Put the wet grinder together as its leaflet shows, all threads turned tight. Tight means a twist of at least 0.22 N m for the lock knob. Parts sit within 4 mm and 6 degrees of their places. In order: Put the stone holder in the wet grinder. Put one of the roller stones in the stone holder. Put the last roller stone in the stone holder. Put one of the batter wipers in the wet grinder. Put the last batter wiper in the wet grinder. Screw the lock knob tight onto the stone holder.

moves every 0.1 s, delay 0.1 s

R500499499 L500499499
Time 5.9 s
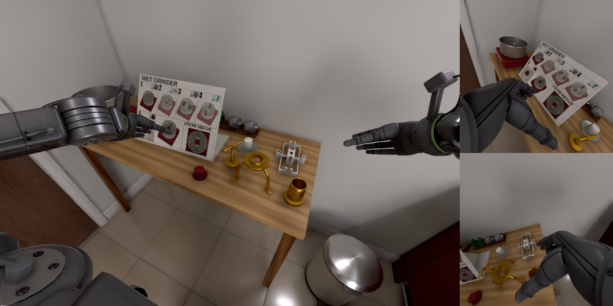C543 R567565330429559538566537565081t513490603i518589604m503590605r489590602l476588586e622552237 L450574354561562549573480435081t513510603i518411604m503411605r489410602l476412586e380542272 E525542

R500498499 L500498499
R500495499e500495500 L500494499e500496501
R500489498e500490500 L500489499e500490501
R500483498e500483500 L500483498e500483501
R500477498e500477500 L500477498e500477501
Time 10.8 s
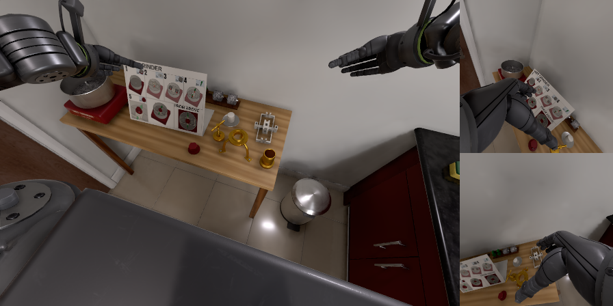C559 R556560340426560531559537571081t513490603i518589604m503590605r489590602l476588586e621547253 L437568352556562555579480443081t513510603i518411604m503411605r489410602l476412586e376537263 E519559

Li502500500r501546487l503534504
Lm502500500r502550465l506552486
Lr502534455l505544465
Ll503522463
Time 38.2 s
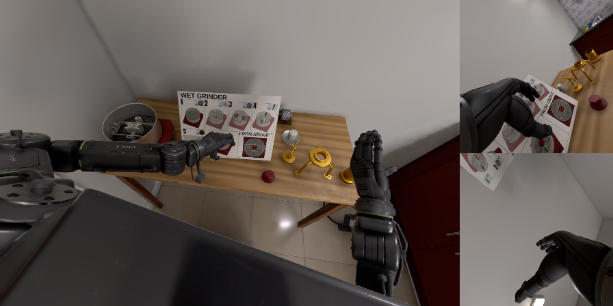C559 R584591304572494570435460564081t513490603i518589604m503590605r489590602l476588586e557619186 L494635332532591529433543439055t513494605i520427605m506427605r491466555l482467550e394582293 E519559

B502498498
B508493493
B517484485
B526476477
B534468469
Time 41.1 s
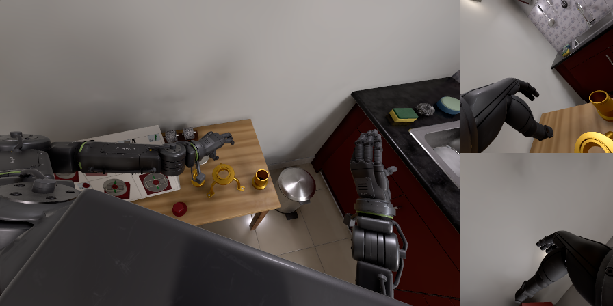C559 R584591304572494570435460564081t513490603i518589604m503590605r489590602l476588586e557619187 L493636334531590532436544437064t512499605i520422606m506422605r491466555l482467550e394583292 E519559

L461530541511471500500
L456534547511467501500e512527490
L454536550509465502500e518528495
L454537552507464502500e523529499
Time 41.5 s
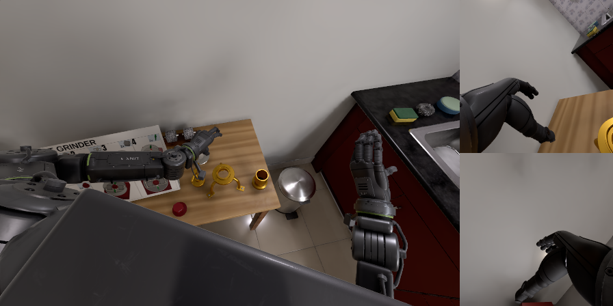C559 R584591304572494570435460564081t513490603i518589604m503590605r489590602l476588586e557619187 L481645347520586548455551427071t512502604i520419606m506419605r491466555l482467550e396589288 E519559

L454537553503464503500
L454537554500464504500
L455536554496464505500
L457536552493465505500
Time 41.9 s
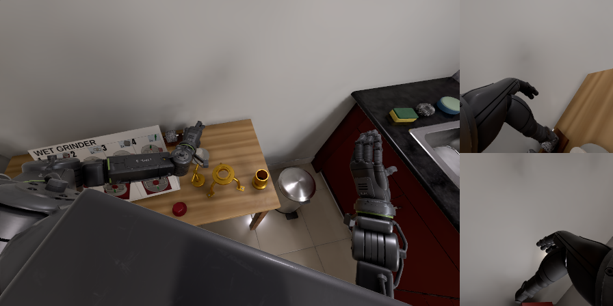C559 R584591304572494570435460564081t513490603i518589604m503590605r489590602l476588586e557619186 L466657364498583555484554418071t512502604i520419606m506419605r491466555l482467550e403598288 E519559

L462533545491469505500
L469529537490474504500
L479523525492481503500
L488517514494488502500
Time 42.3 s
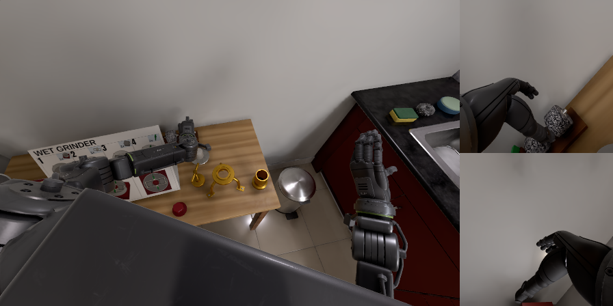C559 R584592304572494570435460564081t513490603i518589604m503590605r489590602l476588586e557619186 L452669378476587543511547412071t512502604i520419606m506419605r491466555l482467550e416605293 E519559

L495511506
hold
hold
hold
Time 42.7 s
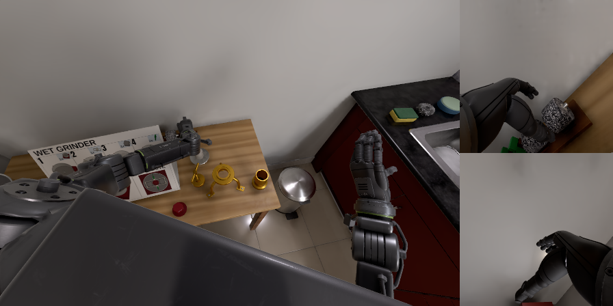C559 R584591303572494570435460564081t513490603i518589604m503590605r489590602l476588586e557619186 L448674382471589536519542412071t512502604i520419606m506419605r491466555l482467550e422607295 E519559

hold
L500507503e507500505
L499515507500499500500
L498522510
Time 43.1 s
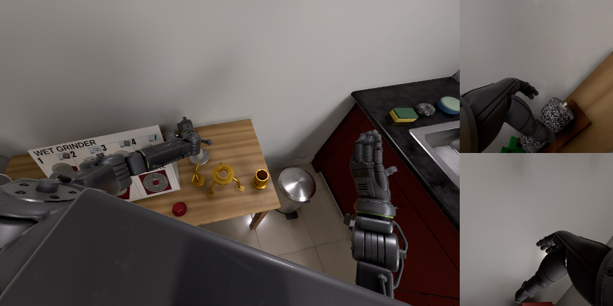C559 R584591304572494570435459564081t513490603i518589604m503590605r489590602l476588586e557619186 L448675382470589536519542411071t512502604i520419606m506419605r491466555l482467550e423607296 E519559

L498525511
L498523510
L499517508
L499510504
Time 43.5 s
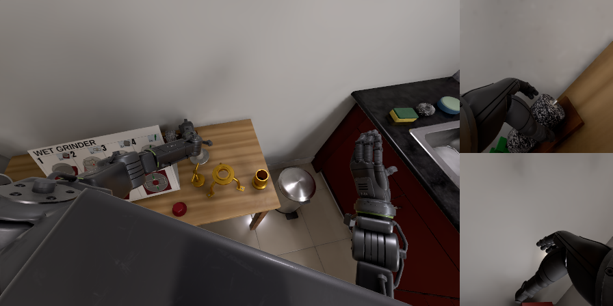C559 R584591303572494570435460564081t513490603i518589604m503590605r489590602l476588586e557619186 L448683386470589535520542412071t512502604i520419606m506419605r491466555l482467550e431609298 E519559

hold
hold
hold
hold
Lt500497500i500502500m500503500
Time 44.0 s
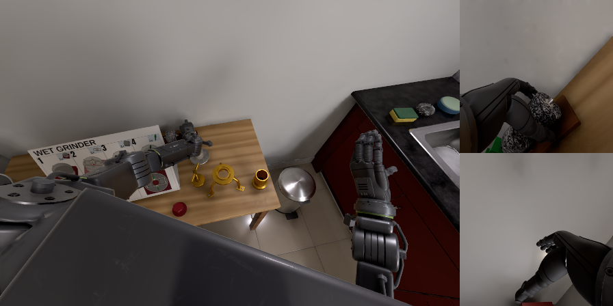C559 R584591303572494570435459564081t513490603i518589604m503590605r489590602l476588586e557619186 L447685387470589536520542412071t512502604i520419606m506419605r491466555l482467550e435609299 E519559

Lt500495500i500504500m500505500
Lt500495500i500504500m500505500
Lt500495500i500504500m500505500
Lt500495500i500504500m500505500
Lt500495500i500504500m500505500
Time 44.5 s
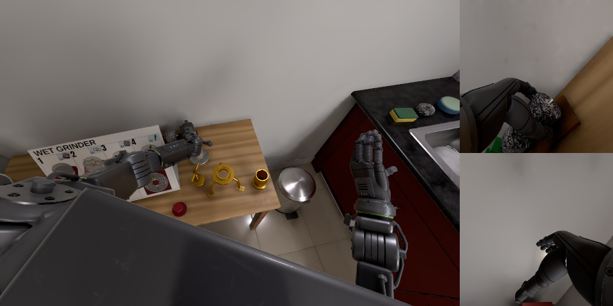C559 R584591303572494570435459564081t513490603i518589604m503590605r489590602l476588586e557619186 L447685387470589535520542412059t513496605i520424605m506425605r491466555l482467550e435609299 E519559

Lt500496500i500504500m500505500
Lt500501500i500504500m499500500
Lt500495500i500502500m500502500
Lt501482499i499507500m500507499r500500498l501500499
Lt502471495i499512499m500513497l501500498
Lt502469494i499514499m499515497r500500497
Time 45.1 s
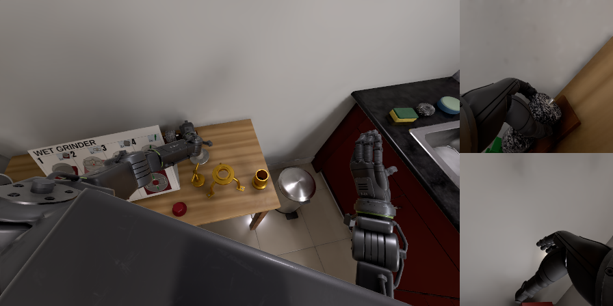C559 R584591303572494570435459564081t513490603i518589604m503590605r489590602l476588586e557619186 L447685387470589535520542412053t513493605i520428605m506428605r491466555l482467550e435609299 E519559

L500498499t502469493i499516498m499517496l501500498
L500491499i499517498r500500498l501500498
L499482499500501499500m500517497r500500498
L498468499500503499500t502469493m500516497r500500498l500500498
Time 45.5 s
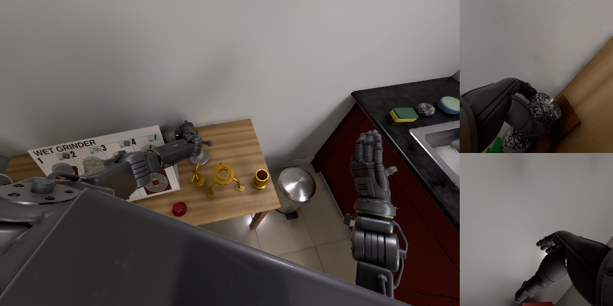C559 R584591303572494570435460564081t513490603i518589604m503590605r489590602l476588586e557619186 L447684387470589535520542412051t513492605i520428605m505429605r492466552l483467547e434609299 E519559

L497455497500504499500
L495439495501506499500i499515499r500500498l500500498e448476497
L491428493501507499500e443468497
L486421492500509500500e440460497
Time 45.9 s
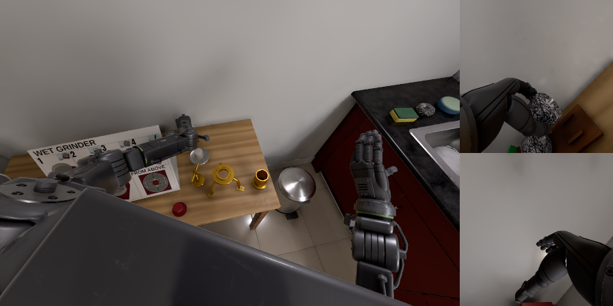C559 R584591303572494570435460564081t513490603i518589604m503590605r489590602l476588586e557619186 L446670386473589537517542411051t513492605i520429605m506429605r492466550l482467545e422605297 E519559

L482419489499509501500i499515498r500499498l500499499e442454495
L477420487497509502500e444448493
L472421485495509502500e447442491
L467423483491509502500e451436489
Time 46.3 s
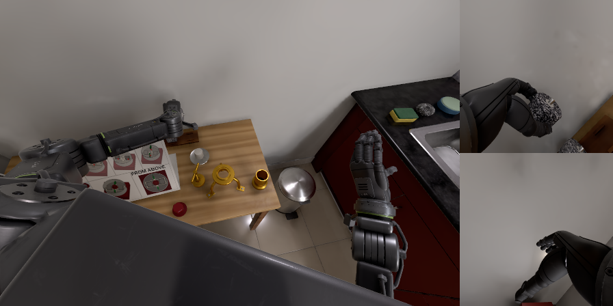C559 R584591303572494570435460564081t513490603i518589604m503590605r489590602l476588586e557619186 L441645383476589538508541409051t513492605i520429605m506430605r492465548l482466544e404592296 E519559

L463425481487509503500e455432485
L459428480482508502500e461429482
L456432479479508502500
L457440480478507501500
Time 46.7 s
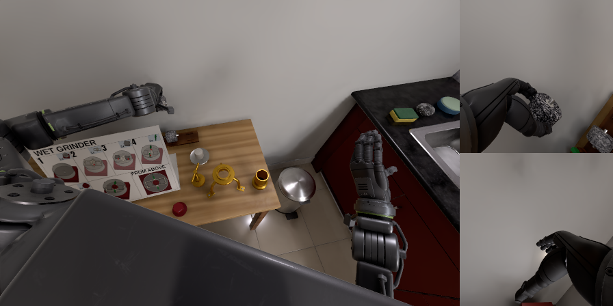C559 R584591303572494570435460564081t513490603i518589604m503590605r489590602l476588586e557619186 L429623378477594527498527404051t513492605i520429605m506430605r492465548l482466543e389571291 E519559

L461449482479507500500
L469461485482505498500
L476471489486504498500
L486482493
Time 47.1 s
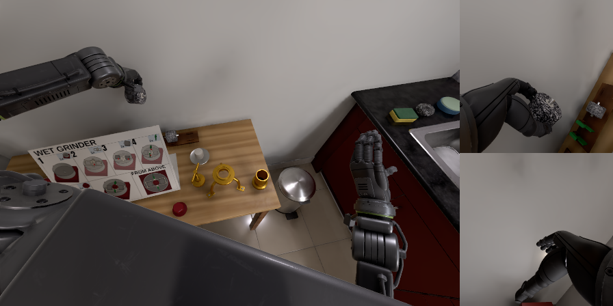C559 R584592304572494570435460564081t513490603i518589604m503590605r489590602l476588586e557619186 L417608372478597507491505400051t513492605i520429605m506430605r492465548l482466543e382555285 E519559

L493490496
hold
hold
hold
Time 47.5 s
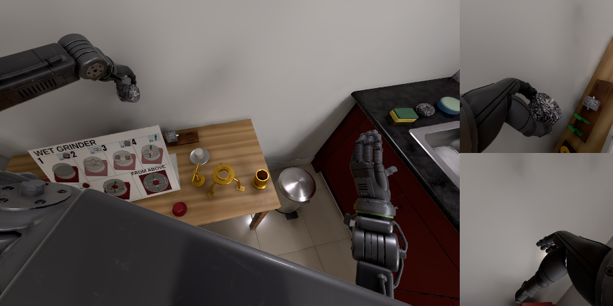C559 R584592304572494570435460564081t513490603i518589604m503590605r489590602l476588586e557619186 L414605371479598502490500401051t513492605i520429605m506429605r492465548l482466544e381552283 E519559

hold
B495504504
B487512512
B477521521
B469528530
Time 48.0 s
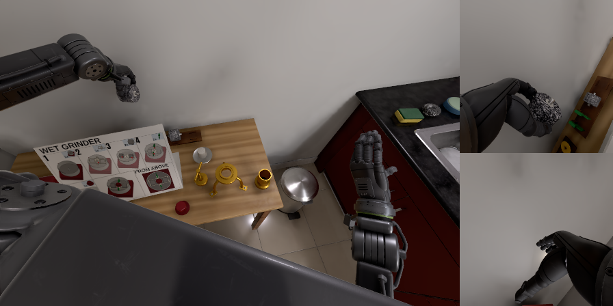C560 R583592303572495570435459564081t513490603i518589604m503590605r489590602l476588586e556619185 L413605370479598502490499400051t513492605i520429605m506429605r492465548l482466543e380551283 E519559

Lt501468492r500499499l500499499 B461534536
B455539542
B451542545
B449543547
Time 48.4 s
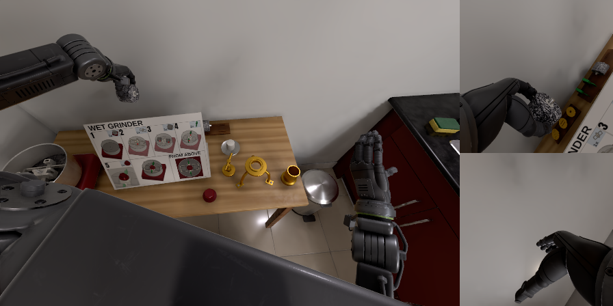C560 R584591303572494570435460564081t513490603i518589604m503590605r489590602l476588586e559619186 L414605370479598502490500401051t513492605i520429605m506429605r492465547l482465543e385551286 E519559

B449543547
B451542546
B455539542
B461534536
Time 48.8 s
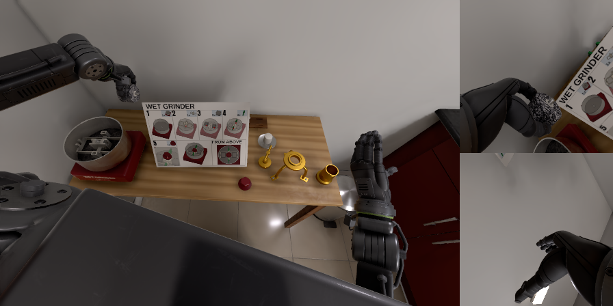C559 R584591303572494570435460564081t513490603i518589604m503590605r489590602l476588586e560619187 L415606370480598502490500401051t512492604i520429605m506429605r492465547l482465543e386551286 E519559

B468528530
B476521522
B486513514
hold
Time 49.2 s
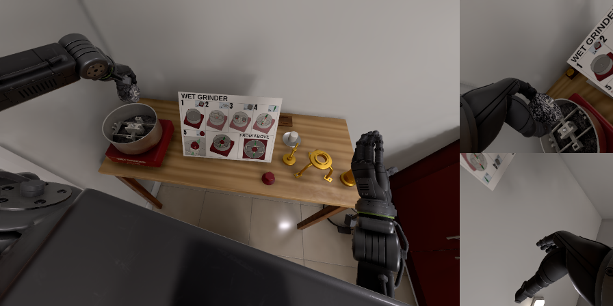C559 R585591304572494569435460564081t513490603i518589604m503590605r489590602l476588586e560619187 L415605371480598502490500401051t512492604i520429605m506429605r492465547l482465543e384552285 E519559

hold
hold
hold
hold
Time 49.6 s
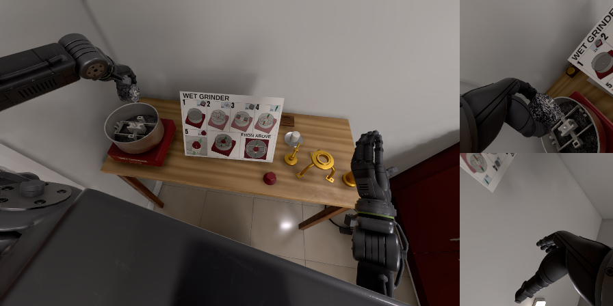C560 R584592303572495570435459564081t513490603i518589604m503590605r489590602l476588586e557619186 L414605370479598502490500401051t512492604i520429605m506429605r492465547l482465543e380552282 E519559

hold
hold
hold
hold
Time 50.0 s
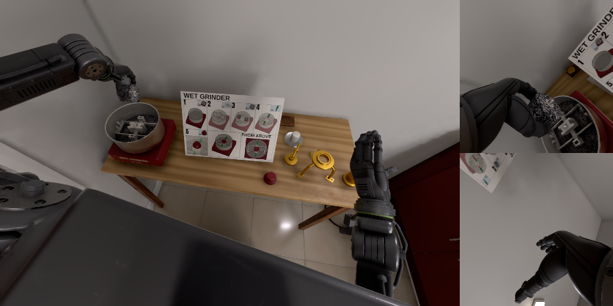C559 R584591304572494570435460564081t513490603i518589604m503590605r489590602l476588586e558619186 L414606371479598502490500401051t512492604i520429605m506429605r492465547l482465543e382551283 E519559

hold
hold
hold
L500508499501500500500
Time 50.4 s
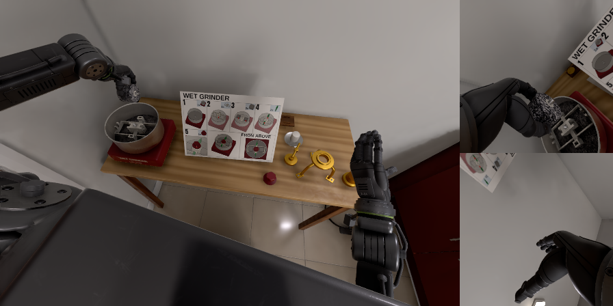C559 R584592303572494570435460564081t513490603i518589604m503590605r489590602l476588586e557619186 L414605371479598502490500401051t512492604i520429605m506429605r492465547l482465543e381552283 E519559

L500519500502500501500
L499534502503500501500
L497545504503500501500
L496556505
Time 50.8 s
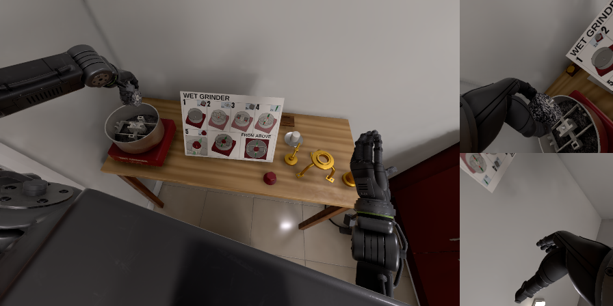C559 R584592304572494570435460564081t513490603i518589604m503590605r489590602l476588586e557619186 L414612372479598504490502401051t512492604i520429605m506429605r492465547l482465543e381553284 E519559

L495564505
L495567505500500500500
L495565505499499500500
L496557504498499500500
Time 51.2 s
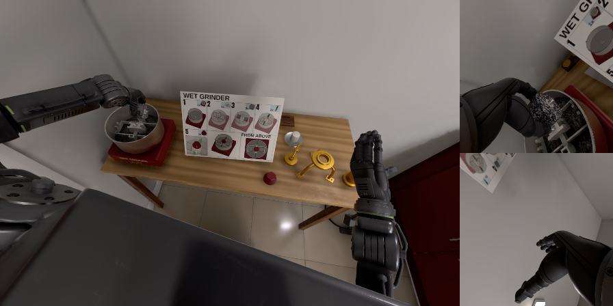C559 R584592304572494570435460564081t513490603i518589604m503590605r489590602l476588586e557619186 L412633374479598505490502401051t512492604i520429605m506429605r492465547l482465543e384561287 E519559

L498547503498499500500
L499533501498500500500
L500522500
L500511499
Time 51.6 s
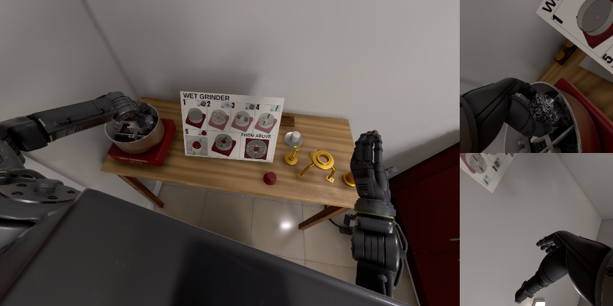C559 R584592303572494570435460564081t513490603i518589604m503590605r489590602l476588586e557619186 L411648375479598502491500400051t512492604i520429605m506429605r492465547l482465543e388571290 E519559

hold
hold
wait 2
Lt503469493m499516496r500499500
hold
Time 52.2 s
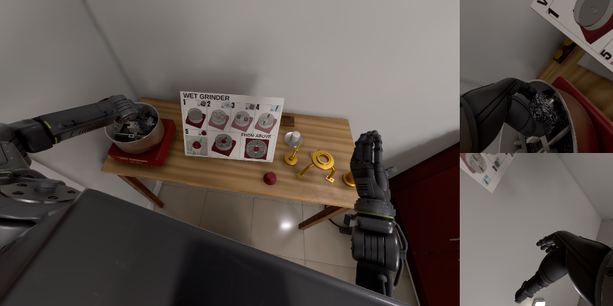C559 R584592303572494570435460564081t513490603i518589604m503590605r489590602l476588586e557619186 L411650375479598502491500400051t512492604i520429605m506429605r492465547l482465543e389573290 E519559

L502497499
hold
hold
L501497498
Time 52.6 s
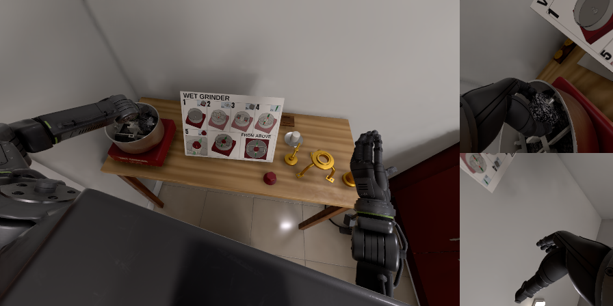C559 R584592303572494570435460564081t513490603i518589604m503590605r489590602l476588586e557619186 L411650375479598502491500400051t513492605i520429605m505429605r492464547l482465543e389573290 E519559

hold
hold
hold
L500504499500500501500
L500510499500501502500
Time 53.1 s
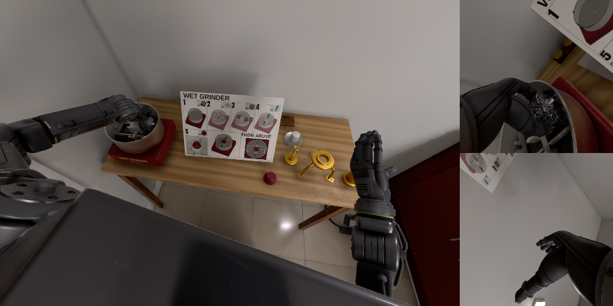C559 R584592303572494570435460564081t513490603i518589604m503590605r489590602l476588586e557619186 L411650375479598502491500400051t513492605i520429605m505429605r492464547l482465543e389573290 E519559

L500514499
L500514499500501502500t501469493m500516496
L501514499
L501513499
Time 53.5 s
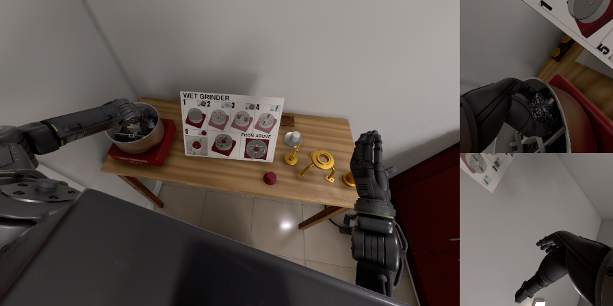C559 R584592303572494570435460564081t513490603i518589604m503590605r489590602l476588586e557619186 L411655375477597501490499401051t513492605i520429605m505429605r492464547l482465543e390576291 E519559

L501510499501499501500
L501506500501498500500
L501504500
L501503500500498500500
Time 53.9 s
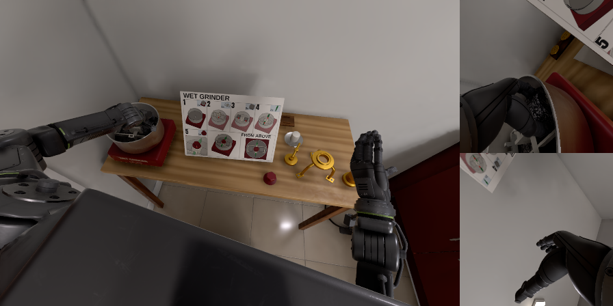C559 R584592303572494570435460564081t513490603i518589604m503590605r489590602l476588586e557619186 L410659375476597502491499400051t513492605i520429605m506429605r492464547l482465543e392578291 E519559

hold
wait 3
L501499499t500484498i499508499m500508498
Lt499500500i500501500m500501500
Lt500501500i500499500m500499500
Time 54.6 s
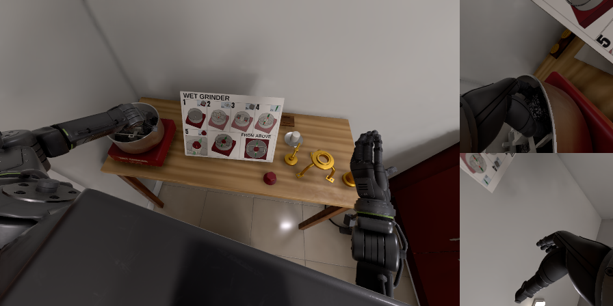C559 R584592303572494570435460564081t513490603i518589604m503590605r489590602l476588586e557619186 L410660376476597501492499400052t513493604i520428605m506429605r492464547l482465543e393580292 E519559

Lt500501500i500498500m500498500
Lt500501500i500498500m500498500
Lt500502500i500497500m500497500
Lt500508499i500492500m500492500r500502502l500500502
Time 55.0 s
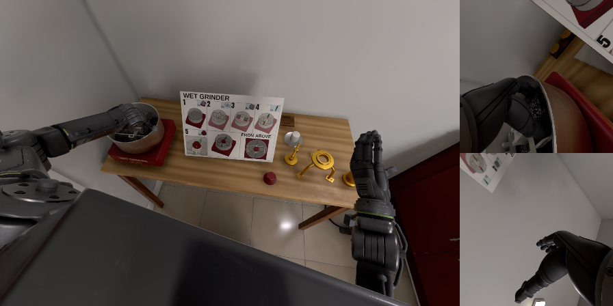C559 R584592304572494570435460564081t513490603i518589604m503590605r489590602l476588586e557619186 L410660376476597501492499400057t513495604i520426605m506427605r492464547l482465543e393580292 E519559

Lt500509500i500491500m500491500r500501503l500501503
Lt500506500i500494500m500494500r500502506l500502505
Lt500502500i500499500l500501503
L501495498t500499500r500500503l500500503
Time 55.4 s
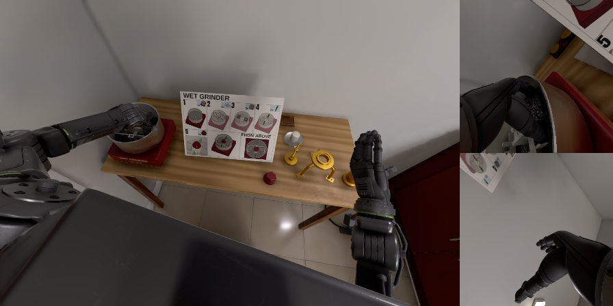C559 R584592304572494570435460564081t513490603i518589604m503590605r489590602l476588586e557619186 L410660376476597501492499400074t513504604i520417605m506418605r492466552l482467546e393580292 E519559

L500488498r500500503l501500503
L500479498503501500500
L501470497507503501500m499500500
L507462493513506502500
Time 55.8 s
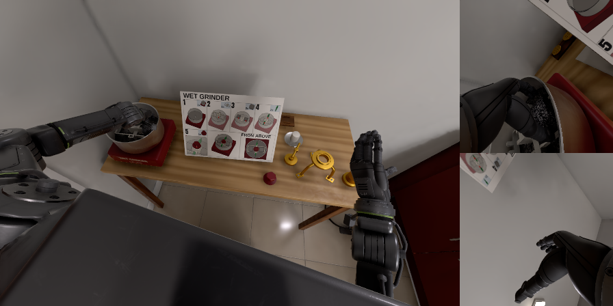C559 R584592304572494570435460564081t513490603i518589604m503590605r489590602l476588586e557619186 L410656376476597503492501400072t512503604i520418605m506418605r492466555l482467550e392578291 E519559

L515454487520510502500
L528451480525514502500
L544453472528517501500
L557461465527520498500
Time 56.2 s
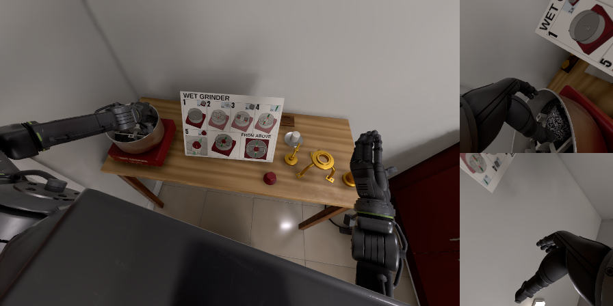C559 R584592304572494570435460564081t513490603i518589604m503590605r489590602l476588586e557619186 L415642373475593526481521404072t512503604i520418605m505418605r492466555l482467550e385570286 E519559

L566469462523521496500
L570478460518522493500
L571485460512522492500e500504498
L571491460507522491500
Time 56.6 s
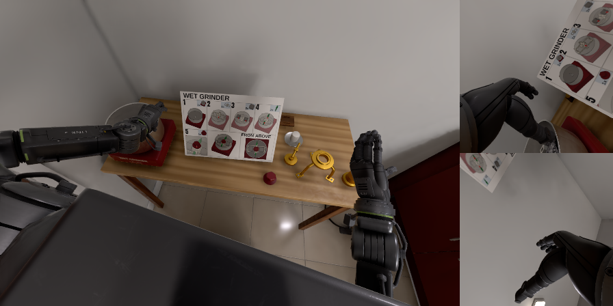C559 R584592304572494570435460564081t513490603i518589604m503590605r489590602l476588586e557619187 L435632363487584552462544419072t512503604i520418605m505418605r492466555l482467550e382565282 E519559

L571496460501522490500
L572499461496521490500
L572502462492521490500
L572504463489521491500
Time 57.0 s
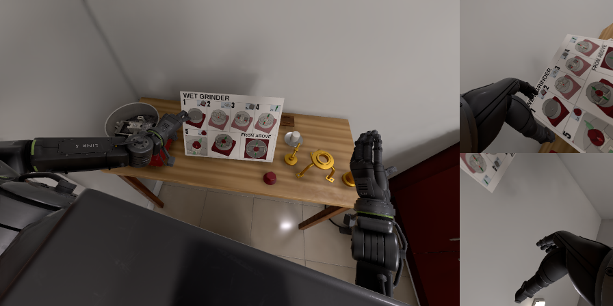C559 R584592304572494570435460564081t513490603i518589604m503590605r489590602l476588586e557619187 L458631351507584554450550429072t512503604i520418605m505418605r492466555l482467550e383569282 E519559

L571505463487521492500
L567506466487519494500e519527515
L560507469488517495500
L550506475490514496500
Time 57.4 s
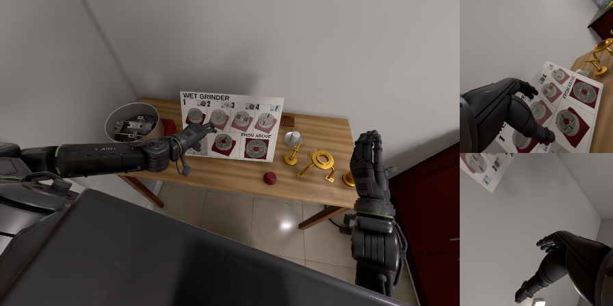C559 R584592304572494570435460564081t513490603i518589604m503590605r489590602l476588586e557619187 L481633340524589539439546435072t512503604i520418605m505418605r492466555l482467550e388578285 E519559

L538505480493511497500
L525503487495507498500
L513502492
hold
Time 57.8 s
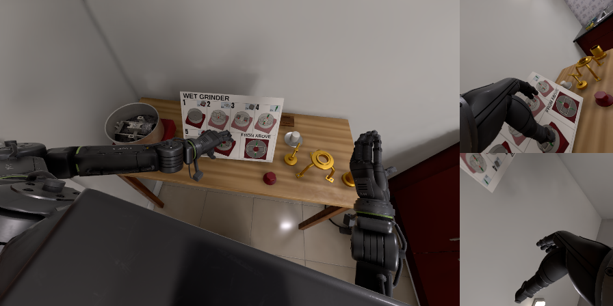C559 R584592304572494570435460564081t513490603i518589604m503590605r489590602l476588586e557619186 L492635334531591529434543439072t512503604i520418605m505418605r492466555l482467550e393584289 E519559

L502500498
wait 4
L500500499
hold
hold
B502498497
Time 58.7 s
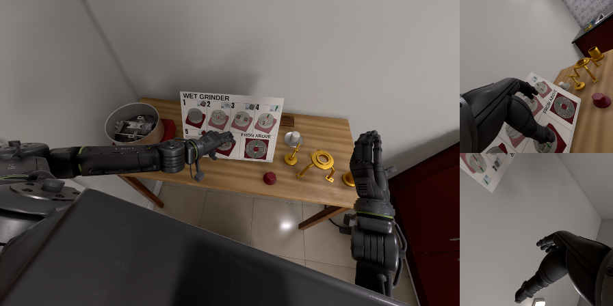C559 R584592304572494570435460564081t513490603i518589604m503590605r489590602l476588586e557619186 L493636333531591528433542439072t512503604i520418605m505418605r492466555l482467550e394585289 E519559

B507492490
B515483478
L503500501 B523474467
B530466456
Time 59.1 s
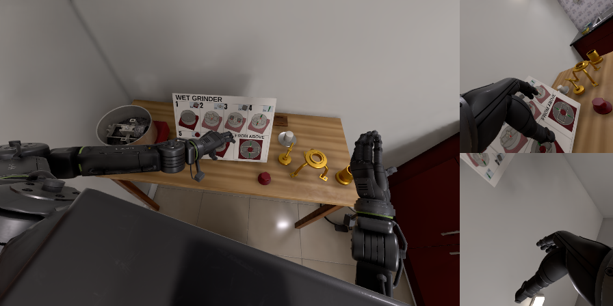C559 R585591304572494569435460564081t513490603i518589604m503590605r489590602l476588586e558619187 L495635334532590529433543439072t512503604i520418605m505418605r492466555l482467550e394585288 E519559

L505501502500500501500 B535459448
B539453441
B542450436
B543448433
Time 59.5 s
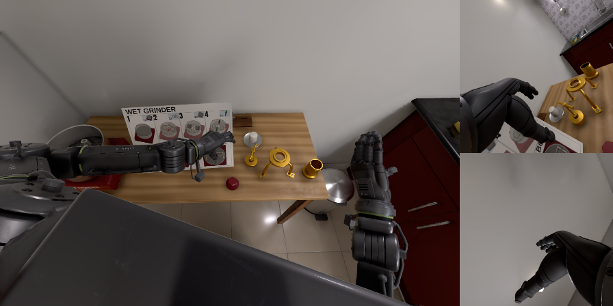C559 R584592303572494570435460564081t513490603i518589604m503590605r489590602l476588586e555619186 L494636333531591528433542439072t512503604i520418605m505418605r492466555l482467550e390585285 E519559

B543447433
B542449436
B540453440
B536458446
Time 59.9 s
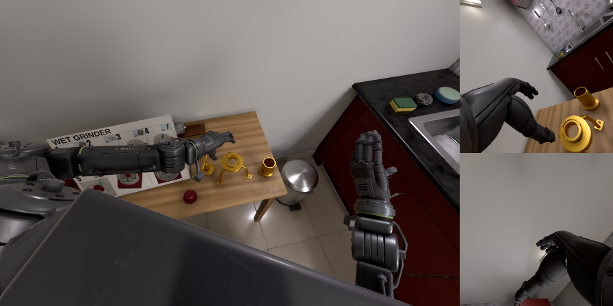C560 R584592303572495570435460564081t513490603i518589604m503590605r489590602l476588586e554619186 L493636333531591528433542439072t512503604i520418605m505418605r492466555l482467550e389585285 E519559

B530464454
B524472464
B517481475
B509491487
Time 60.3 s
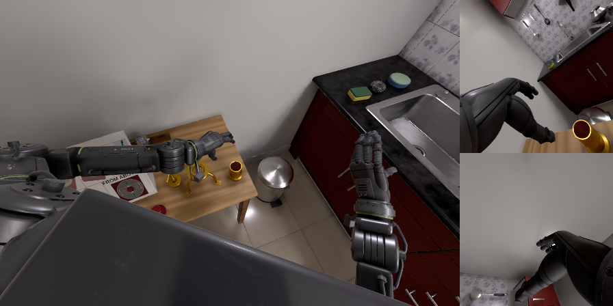C560 R583592303572495570435459564081t513490603i518589604m503590605r489590602l476588586e554619185 L492636333531591528433542439072t512503604i520418605m505418605r492466555l482467550e390585287 E519559

hold
hold
hold
hold
